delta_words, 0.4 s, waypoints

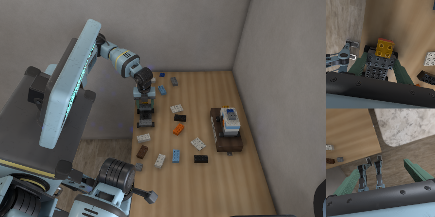R -109 771 293, 0 100 0, -6 0 -100, 110. L -94 1009 931, -1 100 -1, 100 1 5, 62. Base. Camera 1066, 0 74 67, 100 0 0

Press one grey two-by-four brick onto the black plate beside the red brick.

R right 1 away 1 tipaway 0 L down 1 away 2 tipaway 0 open 17 B500500500
